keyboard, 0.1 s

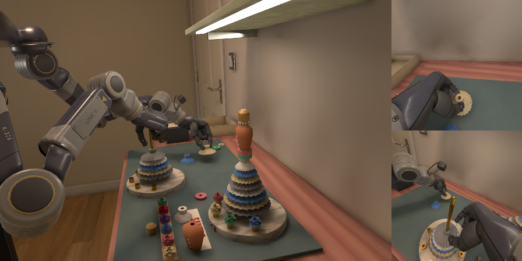R -145 242 783, -15 91 39, 93 -1 37, 20, tips 15 22 124, 16 71 125, 6 44 73, -10 41 64, -22 39 59. L 16 336 984, 31 86 -40, -79 0 -61, 9, tips 15 -29 124, 15 -61 125, 7 -44 66, -10 -42 58, -22 -40 53. Base. Camera 1245, -2 27 96, 100 7 0

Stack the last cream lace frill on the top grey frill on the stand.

R> d8 f4 s15 q3 index -1 1 0 L> a8 r18 s9 e1 x9 little 0 -1 -1
